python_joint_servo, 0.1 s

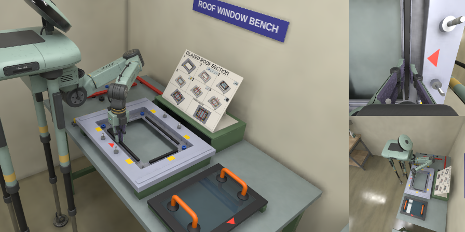R joints -4 106 74 141 -113 -87 -48, 322 -275 86, 0 -1 -100, -100 1 0, 11. Torso joints 605. Base. Camera -259 -1284 953, 57 63 -53, 77 -63 8
arm.servo_j([-0.072, 1.857, 1.284, 2.455, -1.964, -1.516, -0.835])
arm.gripper.move(0.011)
torso.move(0.605)
base.move(0.000, 0.000, 0.000)

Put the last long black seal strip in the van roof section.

arm.servo_j([-0.066, 1.856, 1.298, 2.456, -1.955, -1.514, -0.838])
arm.gripper.move(0.006)
